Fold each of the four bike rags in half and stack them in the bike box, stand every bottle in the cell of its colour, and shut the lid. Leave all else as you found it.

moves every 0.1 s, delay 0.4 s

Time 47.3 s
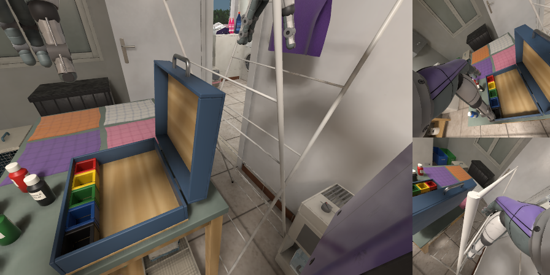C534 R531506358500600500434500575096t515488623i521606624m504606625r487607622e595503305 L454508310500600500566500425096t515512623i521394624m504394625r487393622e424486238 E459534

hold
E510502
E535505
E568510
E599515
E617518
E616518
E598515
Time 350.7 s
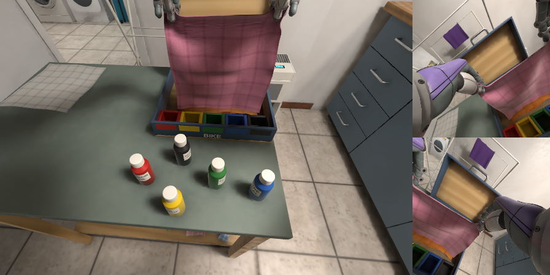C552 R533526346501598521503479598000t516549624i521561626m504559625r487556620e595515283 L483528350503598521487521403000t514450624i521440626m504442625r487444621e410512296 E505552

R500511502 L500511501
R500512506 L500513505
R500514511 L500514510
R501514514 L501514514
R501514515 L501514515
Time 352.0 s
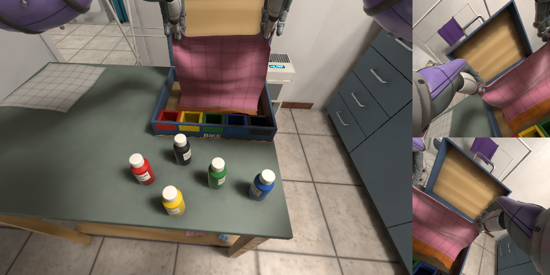C552 R534539357501598520503480598000t516549624i521561626m504559625r487556620e593522285 L484542361503598520487521403000t514450624i521440626m504442625r487444620e412519298 E505552

R502513515 L501513516
R501513515 L501513515
R501513515 L501513515
R501513515 L501512515
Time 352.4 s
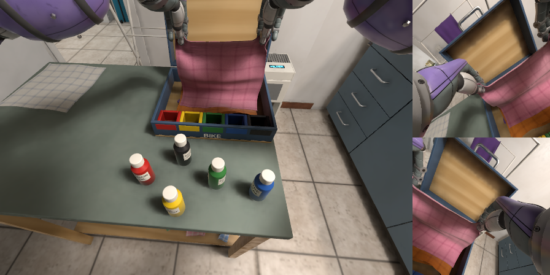C552 R534545364501598520503480598000t516549624i521561626m504559625r487556620e592524286 L484547368503598520487521403000t514450624i521440626m504442625r487444621e414521299 E505552

R501513515 L501512515
R501513515 L502513515
R502513515 L501513515
R501511513 L501511513
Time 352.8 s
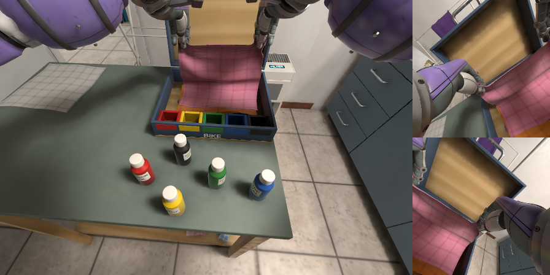C552 R535551370501598520503480598000t516549624i521561626m504559625r487556620e589527288 L485553374503598520487521403000t514450624i521440626m504442625r487444621e417524300 E505552

R501510511 L501510511
R501508509 L501508509
R500505506 L501505506
R500502503 L500502503
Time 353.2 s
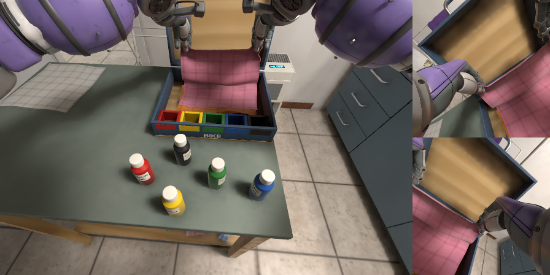C552 R535556377501598520503480598000t516549624i521561626m504559625r487556620e586530289 L485558381503598520487521403000t514450624i521440626m504442625r487444621e420527302 E505552

hold
hold
hold
hold
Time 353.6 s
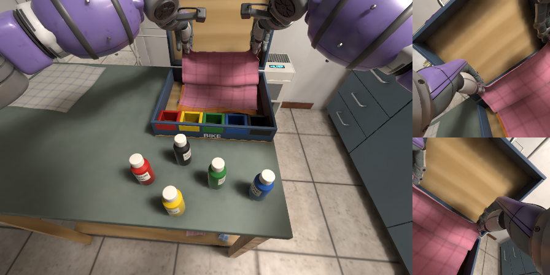C552 R536559380501598521503479598000t516549624i521561626m504559625r487556620e584531290 L486561384503598521487521403000t514450624i521440626m504442625r487444621e423529303 E505552

hold
hold
L500500501
R500499502501500500500 L500499502501500500500
R500499504502500500500 L500498503502500500500
